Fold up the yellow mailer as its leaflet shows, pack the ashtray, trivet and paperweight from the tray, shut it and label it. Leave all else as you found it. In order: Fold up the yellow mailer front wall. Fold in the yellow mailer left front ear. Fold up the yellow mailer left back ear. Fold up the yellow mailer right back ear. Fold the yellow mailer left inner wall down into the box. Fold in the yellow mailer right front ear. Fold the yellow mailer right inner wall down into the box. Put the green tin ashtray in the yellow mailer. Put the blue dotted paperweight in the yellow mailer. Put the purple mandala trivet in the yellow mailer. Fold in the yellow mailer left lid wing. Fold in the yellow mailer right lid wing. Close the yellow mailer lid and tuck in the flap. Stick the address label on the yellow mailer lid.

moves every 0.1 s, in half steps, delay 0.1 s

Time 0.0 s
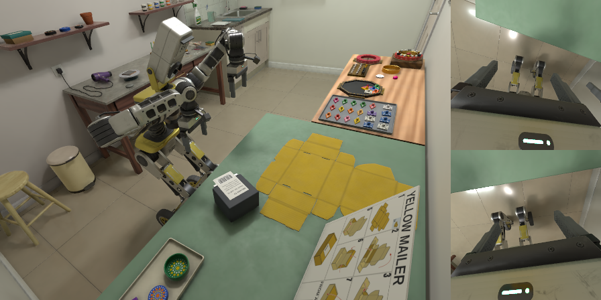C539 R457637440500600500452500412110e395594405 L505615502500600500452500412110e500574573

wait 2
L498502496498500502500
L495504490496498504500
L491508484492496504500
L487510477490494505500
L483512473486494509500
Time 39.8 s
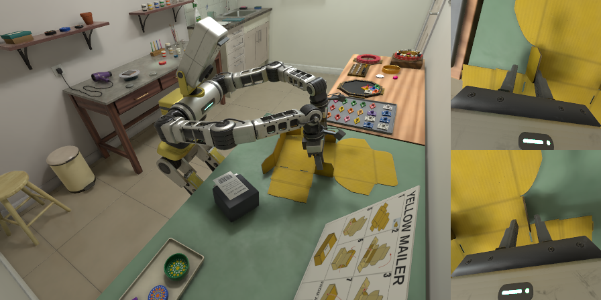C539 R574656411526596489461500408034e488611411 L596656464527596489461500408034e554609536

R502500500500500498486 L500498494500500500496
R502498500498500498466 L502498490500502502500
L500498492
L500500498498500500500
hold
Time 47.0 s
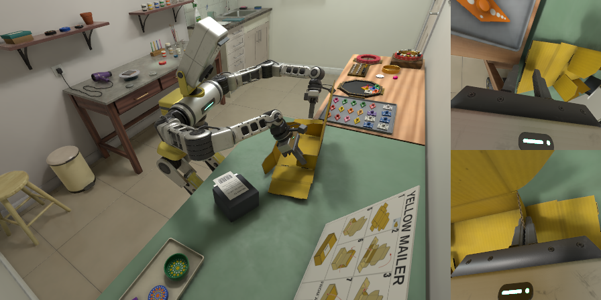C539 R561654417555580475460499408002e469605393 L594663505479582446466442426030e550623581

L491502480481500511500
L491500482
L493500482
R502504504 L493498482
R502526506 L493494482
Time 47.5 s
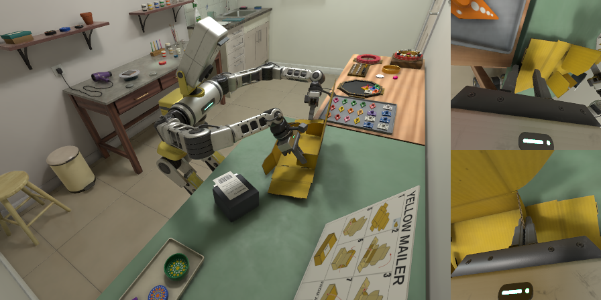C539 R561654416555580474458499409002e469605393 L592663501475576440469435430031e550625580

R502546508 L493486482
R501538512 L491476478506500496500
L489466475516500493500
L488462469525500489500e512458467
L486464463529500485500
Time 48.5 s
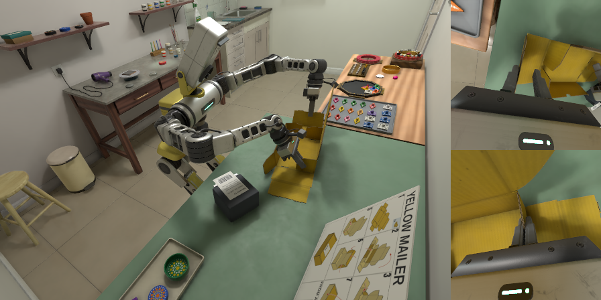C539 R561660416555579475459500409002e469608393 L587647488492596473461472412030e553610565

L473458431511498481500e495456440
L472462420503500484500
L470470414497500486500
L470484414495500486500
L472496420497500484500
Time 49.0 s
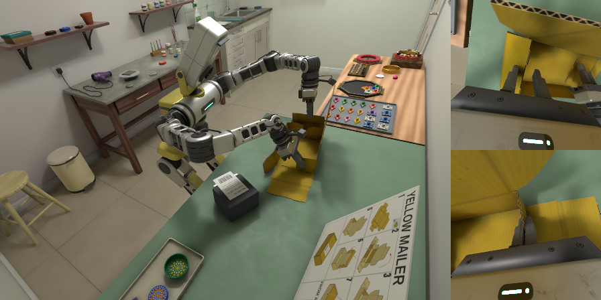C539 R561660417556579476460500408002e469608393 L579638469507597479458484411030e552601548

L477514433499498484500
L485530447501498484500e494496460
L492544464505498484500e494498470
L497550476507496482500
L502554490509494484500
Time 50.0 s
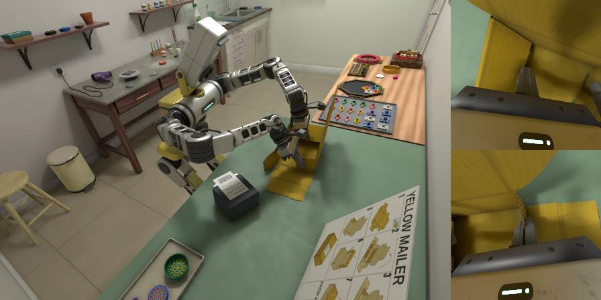C539 R561660417556579476460500408002e469608393 L576660456534594497463511408000e550603530

L516532541514494495500e504502506
R500504498 L516516535512494495500e500494506
L514502531
L514496535
L516492535498500494500
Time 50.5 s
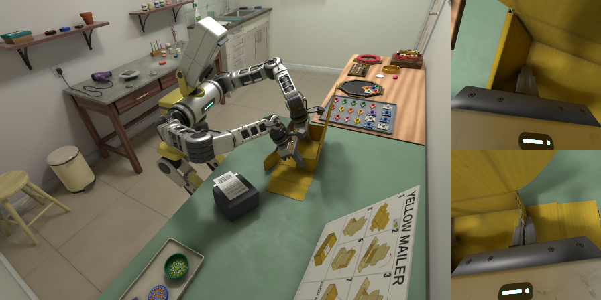C539 R561660417556579477461501408002e469608393 L580665466538593506467519407000e551603534

L513492529497500490500
L507494518
hold
L504498506502498498500
hold
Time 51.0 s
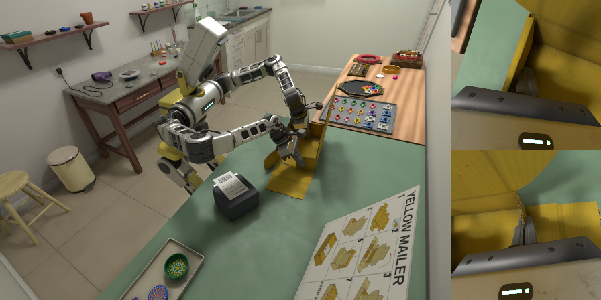C539 R561660419557579479463502407002e469608392 L581664469542591503467518407000e552602538

hold
L504500504498502492500
L504500504495506486500
L504498506493508482500
L504498506493508480500
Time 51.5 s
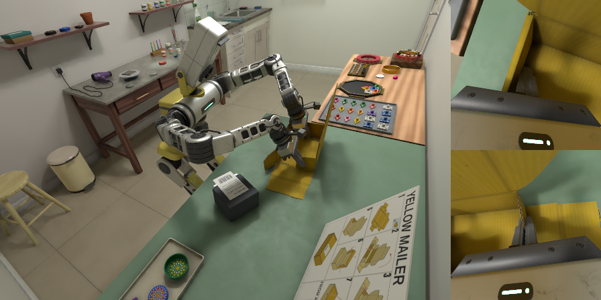C539 R561660419557579479463502407002e469608392 L581664469549587498464518408000e552602541

L504500506491504474500
L506504506487500471500e497490512
L506518504489498477500
L504534506
L502538506
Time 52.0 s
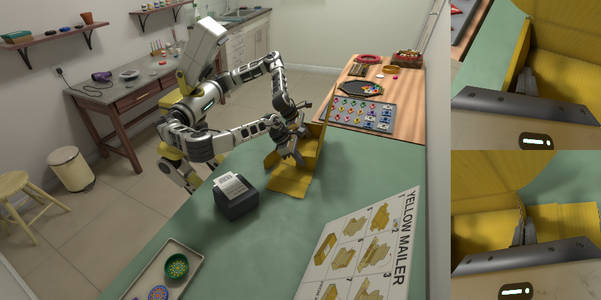C539 R561660419557579478463500407002e469608393 L582663469562578490464517408000e552600543

L502534508
hold
hold
hold
hold
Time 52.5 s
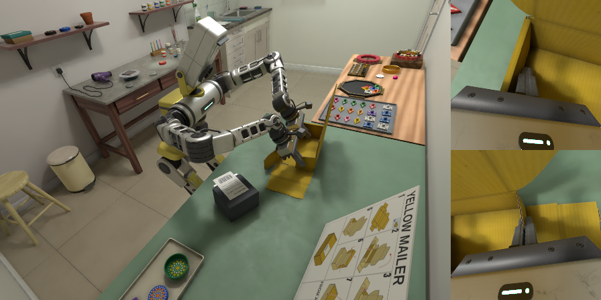C539 R561660419557579478463500407002e469608393 L582664469561579491464517408000e552600543

hold
L502504494498502498500
L505476482500506504500
L505446478497508512500
L499424482495510524500
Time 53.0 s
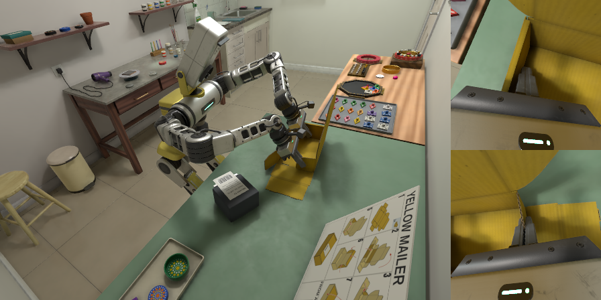C539 R561660417556579476461500408002e469608393 L582661467557581490461517410000e552600543

L498422494496510534500
L502426506500510538500
R500502498500500502500 L501446518502508536500
L501472524504504534540e500498504
L501498520506502530500e500502494
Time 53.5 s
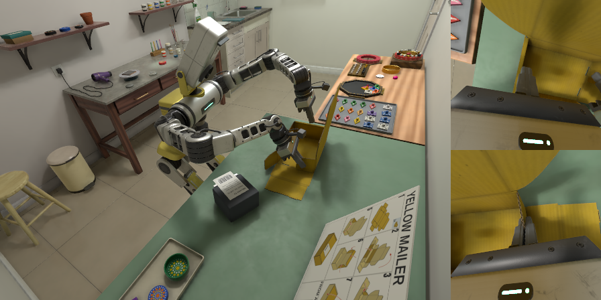C539 R561660417556579476461500408002e469608393 L582643469526596487450502413004e551597546

L501514514509502522500
L500516508507500512500
L500506502
hold
hold
hold
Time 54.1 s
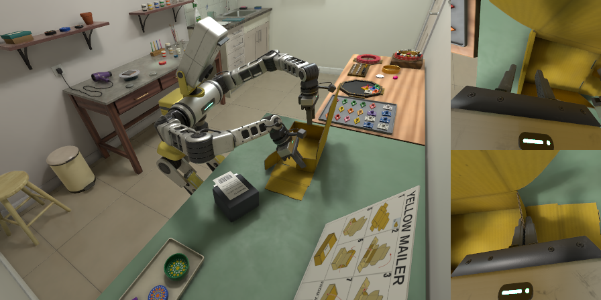C539 R561660417556579476461500408002e469608393 L582644471515599492450500413040e551598544

hold
R500500500500500502528 L502534500
R500494500500502502500 L502566502500502500500
R496478506504508506500 L502570502
R489462513505514512500 L500548502
R485454517507516514500 L500524500
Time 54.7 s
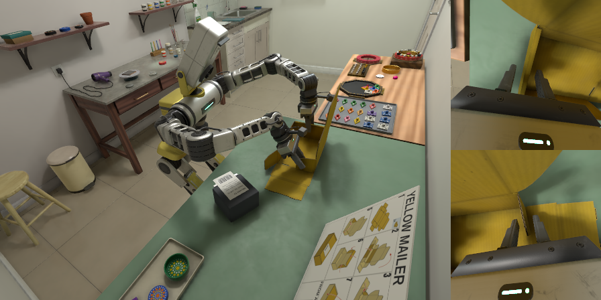C539 R560656418551582475456500410030e470606394 L582657472515599492449500414040e553604545

R481454517507514516500 L500508500500500500460
R463450522511510521500e499466514
R441446527515504525500e486464505
R418460532521498527500e474478491
R404482535525496529470e467494478 L500500500
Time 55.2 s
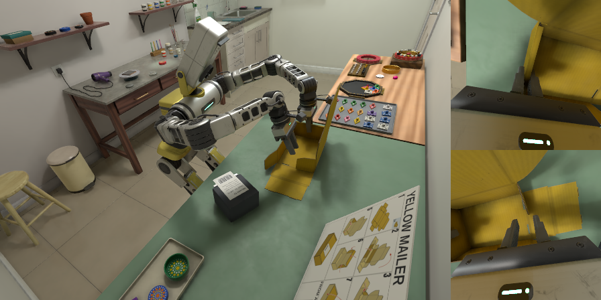C539 R550644424534592481449501414030e470599397 L582658472515599492449500414009e553604545

R400498541527498529500e467502476 L500506500
R404506545527498529500e471508479 L500510500
R418522544529498525500e475520477
R436542533531498522500e475534473
R466566508521500513500
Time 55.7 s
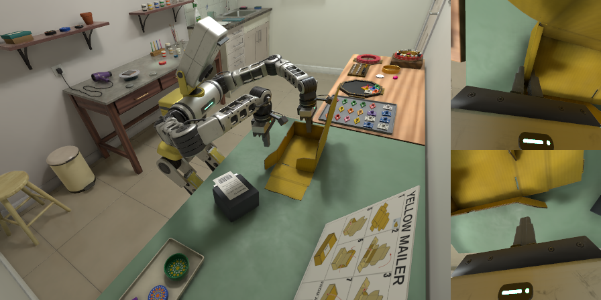C539 R526645435511599505450510414000e462600391 L582658471515599491449500414009e553604545

R491582482
R508568456
R519542439
R537518436
R555506445
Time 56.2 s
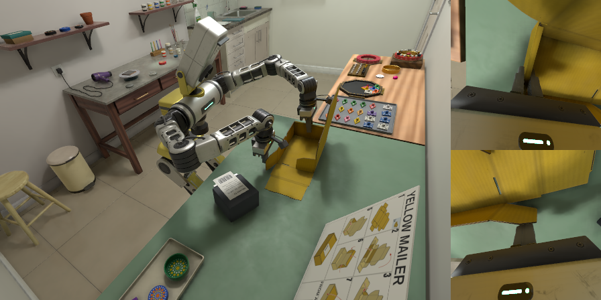C539 R527661424507599512450514415000e458611386 L582658471515598491449500414009e553604545

R570500465e543500522
R577500486e556496533
R576498512e564496541
R568500533e564498545
R554500551e554498543
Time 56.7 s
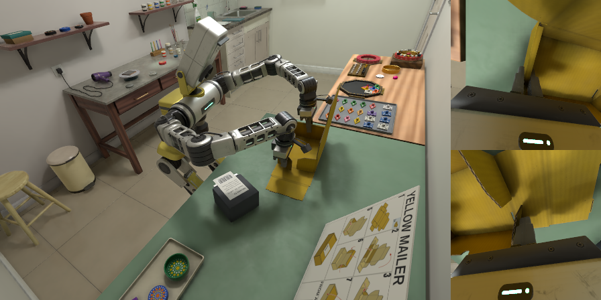C539 R546661423507599512450514415000e473610395 L582658471515599492450500413009e553604545

R537502558e540498536
R519500559
R503500556
R492500550
R486502541
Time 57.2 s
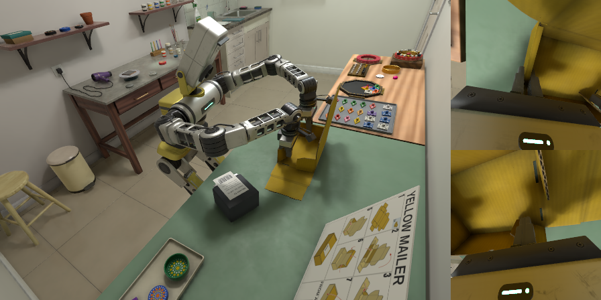C539 R550661438507599512450514415000e480610401 L582658471515599491449500414009e553604545

R484500531
R485500523
R489500513
R498500502
R513500471
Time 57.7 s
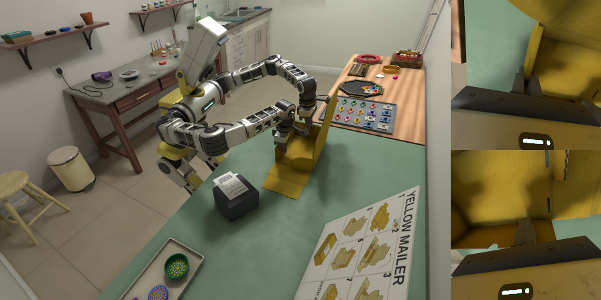C539 R547661442508599511450514415000e480609401 L582658472515599491447501415009e553604546

R525500437
R514502417e483502483
R490502413
R472500415506500494500
R464502416513500489500
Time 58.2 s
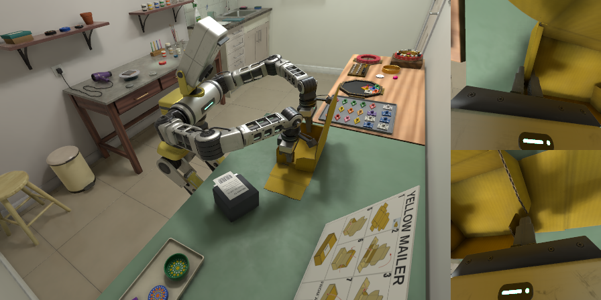C539 R547661423509599514450516415000e473611395 L582658472515599491449500414009e553604545

R466502414515498487500
R474502413515498487510
R478504411515500487507e440520467
R481504409515500487521e447514475
R482504411515500487500
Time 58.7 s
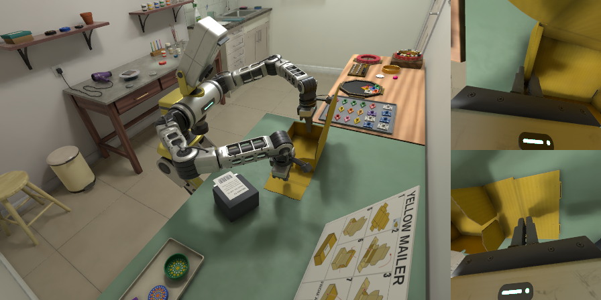C539 R539661399521594527454534418006e456617384 L582658471515599491449500414009e553604545

R484502415513500487500
R489502447508500490500
R497502482
hold
hold
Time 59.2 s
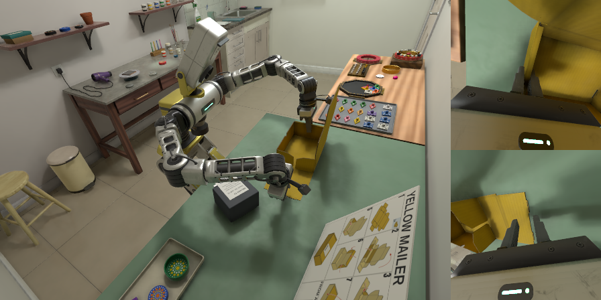C539 R537662387528590533457543420030e451620382 L582658471515599491449500414009e553605545

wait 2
R500500500
R500502500502500500500 L502504500
R500506504514500497500 L502480500e496484500
R502510508528498493500 L502456500e492474502
R505508514537498490500 L498458498
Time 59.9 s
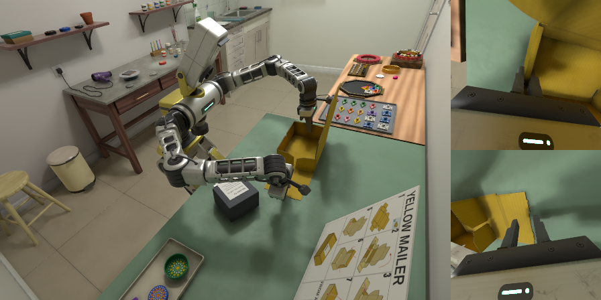C539 R537662388529587539458549424030e451622382 L583655472515599492449500414009e553602545

R509506518535500488500
R511502519520500491500
R511500517 L500500500498500500500
R511502519
R507500516 L500504500
